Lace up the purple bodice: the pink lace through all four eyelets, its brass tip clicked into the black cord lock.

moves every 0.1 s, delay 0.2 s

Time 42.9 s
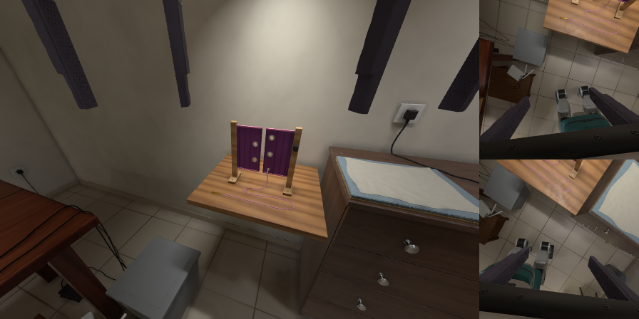C529 R556511306500600500600500510128e597479253 L461511313500600500600500510128e429474252 E494529

hold
R500497500 L500497500
R500491500e500491500 L500491500e500491500
R500483500e501482500 L500483500e499482500
R500477500e500478500 L500477500e500478500
R500474500e497478500 L500474500e503479501
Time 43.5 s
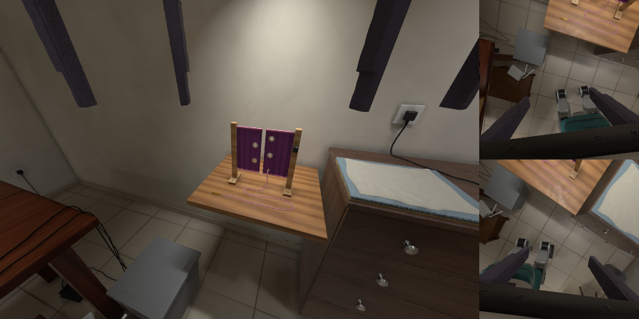C529 R556511306500600500600500509128e597479253 L461511313500600500600500510128e429474252 E494529

R500476500e498479500 L500476500e502480501
R500480500e500480500 L500480500e500480500
R500481500e500480500 L500481500e499480500
R500482500e501480500 L500482500e499480499
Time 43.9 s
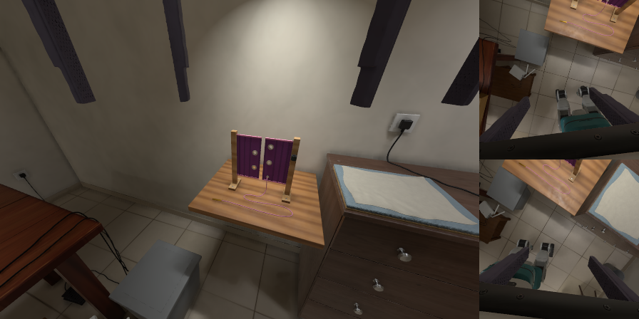C529 R556509306500600500600500509128e596478253 L461509313500600500600500510128e430474252 E494529

R500487500e504482500 L500487500e497479498
L500494500
hold
hold
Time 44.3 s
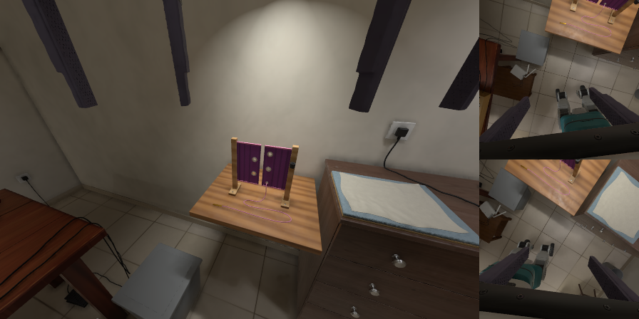C529 R556512306500600500600500510128e597479254 L461511313500600500600500510128e429474252 E494529

hold
hold
B501500501
B510500508
B524500521
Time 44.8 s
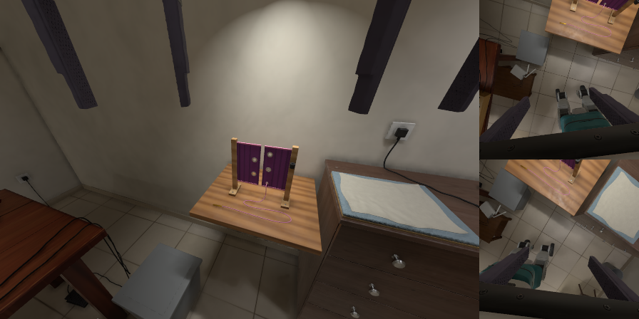C529 R556511306500600500600500509128e597479254 L461511313500600500600500510128e429474252 E494529

B539501534
R498501505 B549502543
L498502503 B555503547
L498500500 B554502547
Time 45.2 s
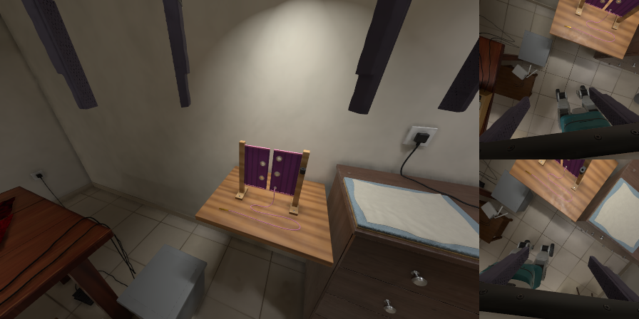C529 R556511306500600501600500509128e596479258 L461511313500600501600500510128e428474254 E494529

R499500500 B549502542
B539501534
L501499498 B525501522
B510500509
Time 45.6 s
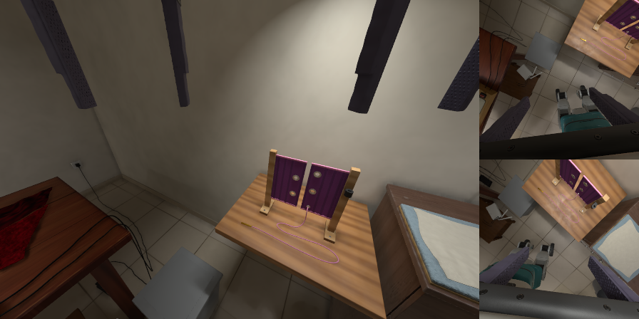C529 R556511306500600500600500510128e596479256 L461511313500600500600500510128e428474252 E494529

R502498495 L502498496 B504500495
B509500481
B519500469
L500502505 B527499458
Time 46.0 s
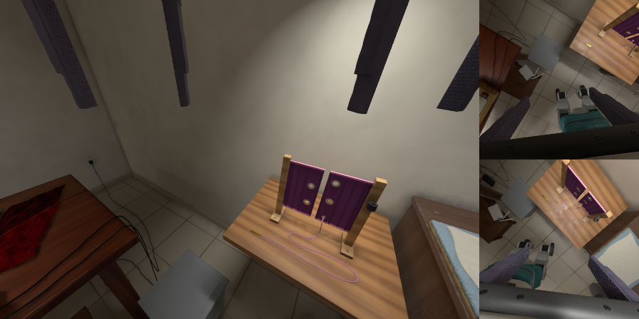C529 R556511306500600500600500510128e597479254 L461511313500600500600500510128e430474254 E494529

R501501503 B534498448
L502500500 B539498439
B543498433
R500501501 B546497428
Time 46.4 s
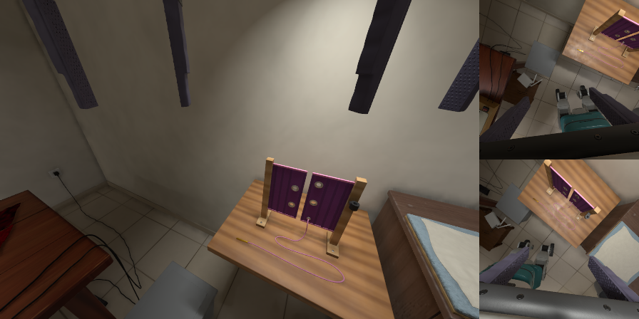C529 R556511306500600500600500509128e598479253 L462511313500600500600500510128e431474256 E494529

B548497426
B547497425
B546497427
B543497431
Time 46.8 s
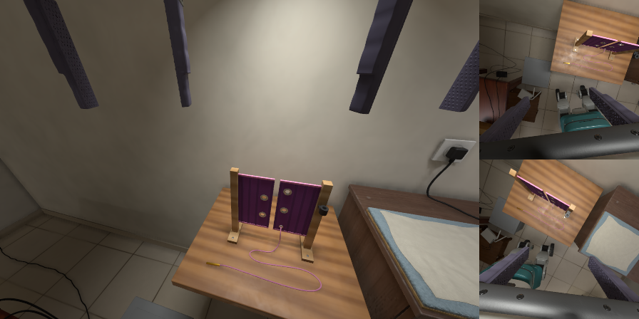C529 R556511305500600500600500509128e598479253 L462511313500600500600500510128e431474257 E494529

B540497437
B535498445
B528499455
B521499466
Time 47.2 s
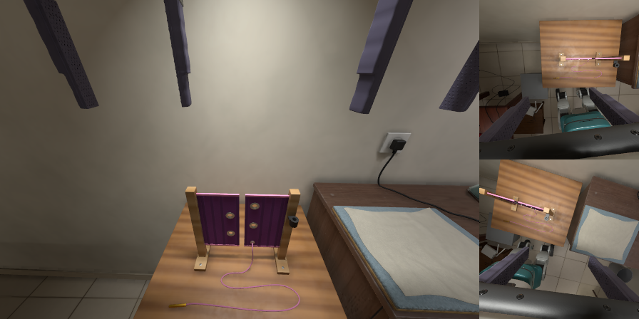C529 R556511305500600500600500509128e598479253 L462511313500600500600500510128e430474255 E494529

R499499498 B514499477
B506500490
L499500499
L498499498
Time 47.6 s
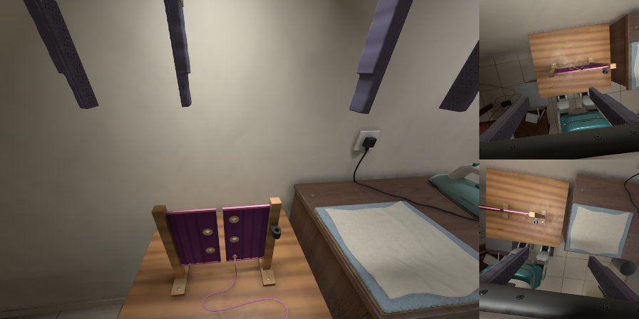C529 R556511305500600500600500509128e597479253 L462511313500600500600500510128e430474252 E494529

hold
R500500501
hold
hold
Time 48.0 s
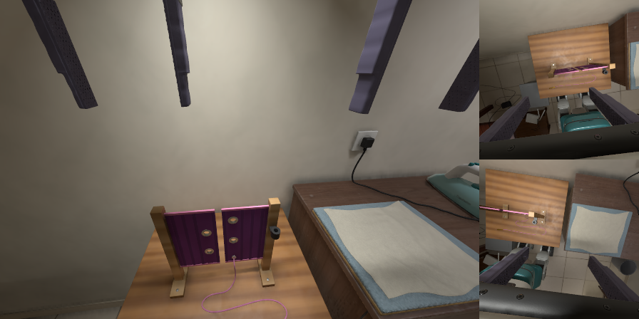C529 R556511306500600500600500509128e597479253 L461511313500600500600500510128e429474252 E494529

hold
hold
hold
E507509
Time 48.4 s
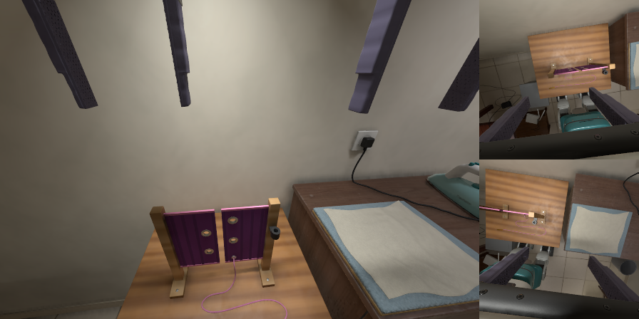C529 R556511306500600500600500509128e597479253 L461511313500600500600500510128e429474252 E494529

E518522
E525530
E520523
hold
hold
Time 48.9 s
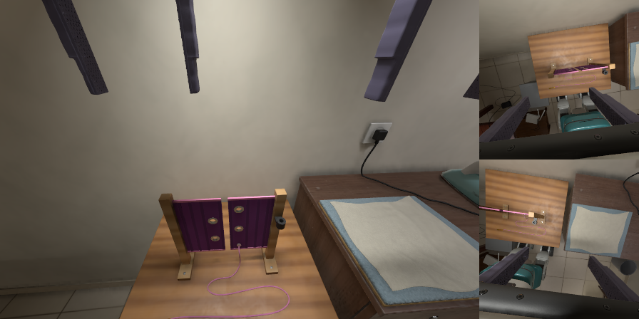C534 R561509302500600500600500502128e599477247 L468509316500600500600500503128e431472257 E499534

hold
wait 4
R501500500
R503499499501501500500
R507498498502502501500
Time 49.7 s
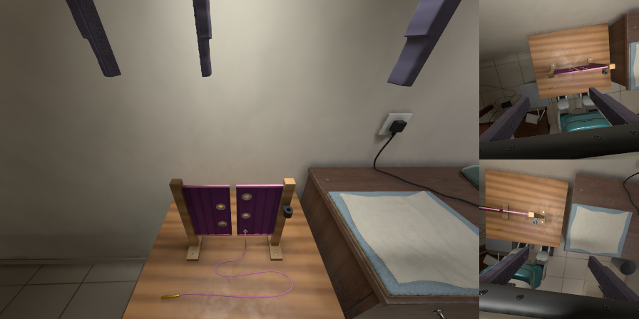C536 R563509301500600500600500500128e599477245 L470509317500600500600500500128e432472259 E500535

R510496497502503502500
R513496495503504503500e509502486
R516496494504505503500e510502482
R519495493505505503500e513504480
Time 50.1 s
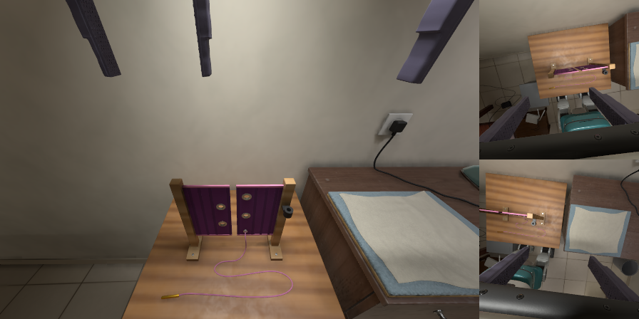C536 R566507300498600503600502496128e602477241 L470509317500600500600500500128e432472259 E500535

R521495492505505504500e515507479
R523496491505506505500e517510477
R525497490506507506500e519513476
R525499489506506507500e520516474
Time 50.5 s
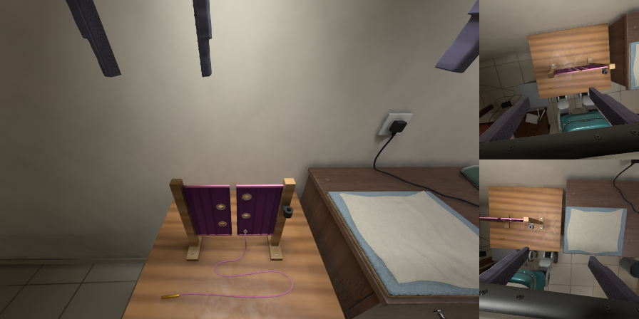C536 R575505296492599511599509489128e609480231 L470509317500600500600500500128e432472259 E500535

R525501488506506509500e521519474
R523504488506505509500e521523475
R522506489507505510500e521526477
R519508491507504511500e521530479
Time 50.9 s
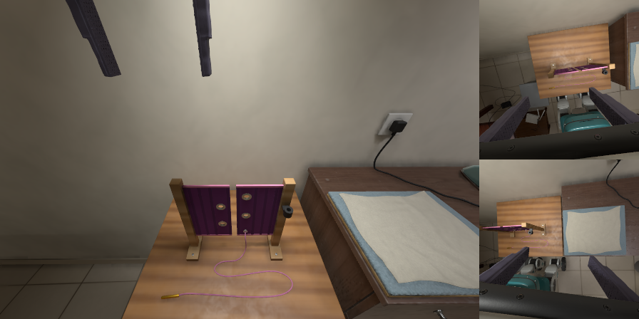C536 R586505291482596522595523481128e619489220 L470509317500600500600500500128e432472259 E500535

R515511492506502511500e520533483
R511513494506500511500e519535488
R506514497506499512500e519538493
R500514500506497512500e517539498
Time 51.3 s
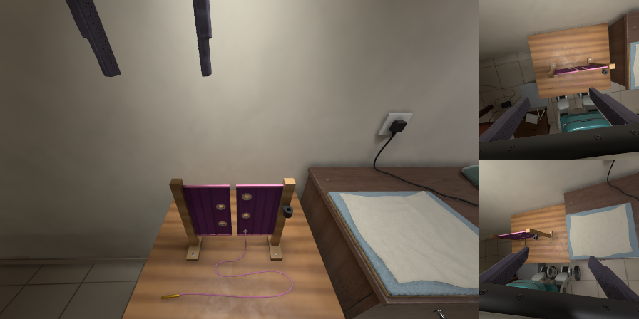C536 R594510287467589533589541480128e628504212 L470508317500600500600500500128e432472260 E500535

R494513502506495512500e515539505
R487512505506493511500e512536509
R480511506506491510500e510535515
R474508506506490509500e508533521
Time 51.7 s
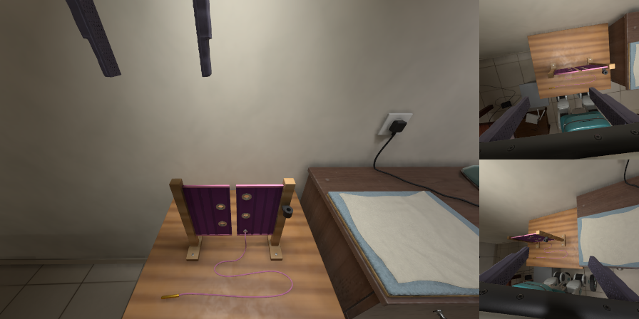C536 R593516288449577538580559490128e635522214 L470509317500600500600500500128e432472259 E500535

R469505506506488507500e506529527
R465502506506487506500e503524532
R461501505506486504500e499520535
R458501504507484502500e497514539 Le498498500
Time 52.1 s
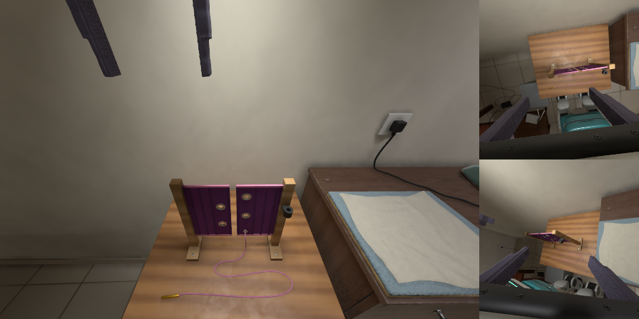C536 R580519291434566535572568509128e637535225 L470508317500600500600500500128e432472259 E500535

R455502504507483499500e494507541 Le499501500
R454504504508482496500e491501543 Le500503500
R454507503508482493500e488496542 Le500502500
R455511502508482491500e485491541
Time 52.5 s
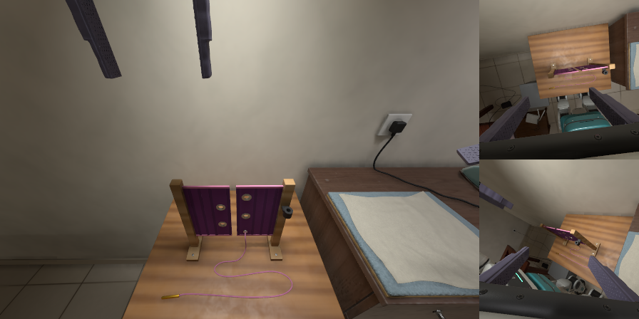C536 R561520292426563524567567533128e635539244 L470509317500600500600500500128e432472259 E500535

R458514502509482488500e484486537
R461516502510483487500e482483534
R465517501509484487500e481481530
R469517500509485486500e481478525
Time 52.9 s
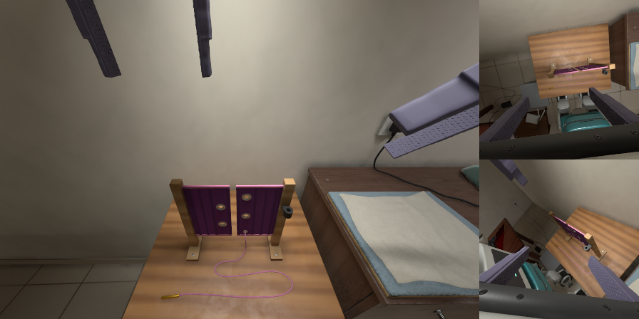C536 R542525293432572512563550559128e627533261 L470509317500600500600500500128e432472260 E500535

R474517499509486486500e481478521
R478517499508488487500e482479517
R481516499508489488500e483480514
R485514499507490488500e484480511
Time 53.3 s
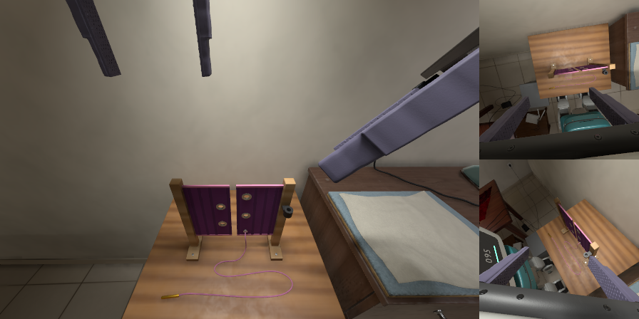C536 R529533293447584509556527578128e619523271 L470508317500600500600500500128e432472260 E500535

R489512499506492489500e485482509
R491511500506494491500e487486507
R493509500505495492500e489487505
R495507500504495494500e491489503
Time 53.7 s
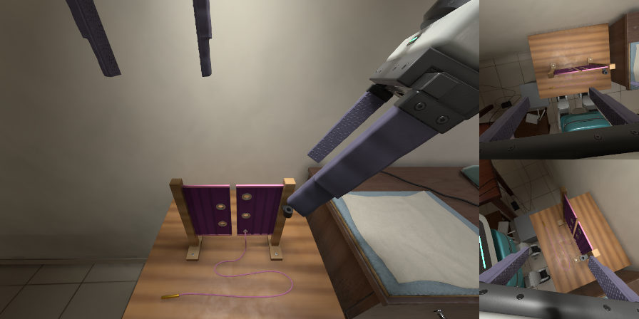C536 R522539293461591511547509588128e612516276 L470509317500600500600500500128e432472260 E500535

R497505500502497496500e494492501
R499503500501498497500
hold
hold
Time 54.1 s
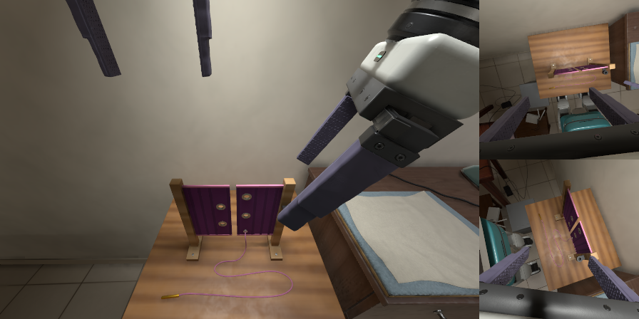C536 R520542293469594514542501591128e608512277 L470508317500600500600500500128e432472260 E500535

R495501500500500501460 L499503500501504499460
R489503500500499501460 L498508500501509498460e482503503
R481506500500497500460 L495514501502516497460e471509507
R474508501500496500500 L493519502503521496500e463514510
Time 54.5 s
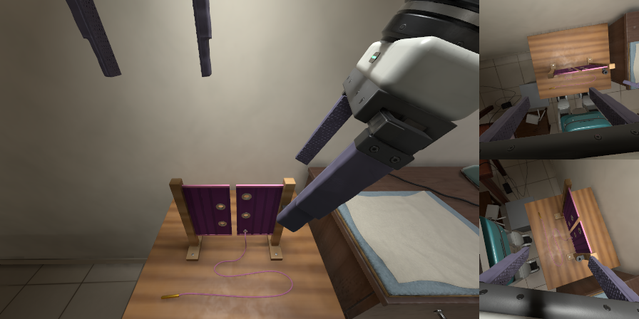C536 R519542293468594514542500591128e607511278 L470509317501600501600499496128e428472260 E500535

R470509501500496500500 L493521502504524496460e462517509
R470510500501496500460 L493522502505526495460e465516506
R474515498501495501460 L494522501504527495460e468516503
R477520496500494501463 L494522501504527495472e471517503
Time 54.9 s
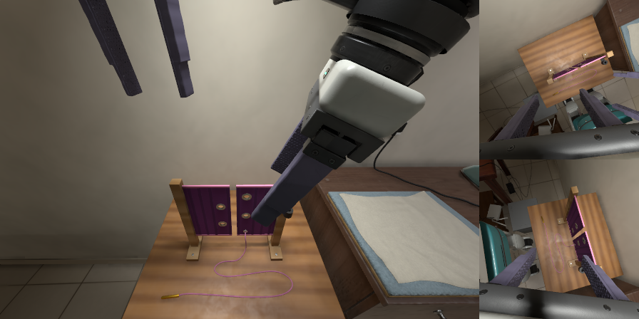C536 R508546293468594512536500593078e598510284 L467518318508600505593495463071e412479263 E500535

R481524496500494500500 L494523502504527495500e472519502
R482526495500493500500 L493523501504527495500e474520503
R483527495500493501500 L493522500504527495500e476520503
R483528495500493501500 L493522500504527495500
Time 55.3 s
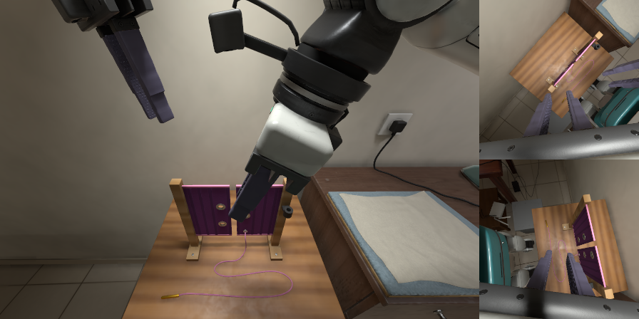C536 R498555292467594510528500596032e591513289 L464528318518598506569492428032e400487264 E500535

R483528495500493500500 L493523500505527496500
R483528495500493500500 L493523500505526496500
R483527494500494500500 L493522500504526495500
R484527494500494500500 L495522501504527495500e488519503
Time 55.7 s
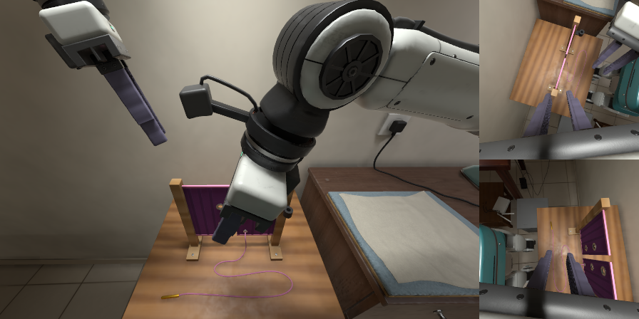C536 R490568289466594506517500599032e586520293 L461538318526596504534495406032e391497266 E500535

R484528495500493500500 L499521505504527496500
R484527495500493501500e486511506 L504518510503527496500
R483527496500494501500 L512515517502528496500
R483528497500495500500 L519513522502528496500
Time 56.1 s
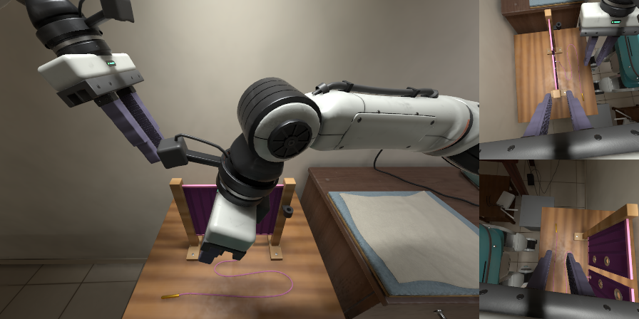C536 R483580287466594502507500600032e579525297 L460547320534594497493499400032e388505270 E500535

R483527498500496500500 L522513526502527496500
R483527499 L523513526502527496500e537508531
R482527500501498501500 L522515521502527496500e538509528
R482527500501498501500 L521519515503527497500e535512524
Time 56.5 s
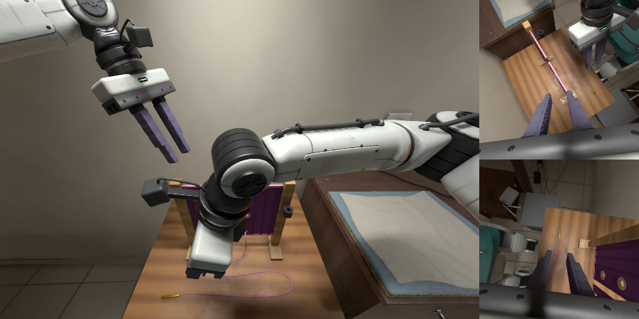C536 R475592286466594500499500600032e571531299 L468553330536592484453503412032e402510284 E500535

R482527500500498500500 L520523509504527497500e530511518
R482527500 L519525504504527496500e526510514
R482527500500499500500 L518527501504527496500e523512512
R482526500500498501500 L517528500504527497500
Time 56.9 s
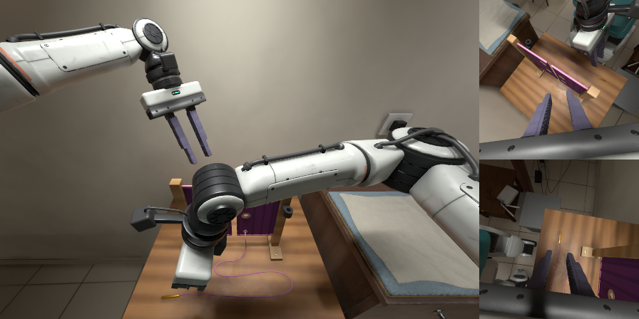C536 R467605286466594499497500600032e563538301 L477562335531591473421509439032e416515293 E500535

R483527500500498501500 L516531499504526497500
R483527500501498500500 L514536498504523498500
R486525499 L510545496503518499500e509520506
R490523499500499500500 L506552494502513500500e504521505
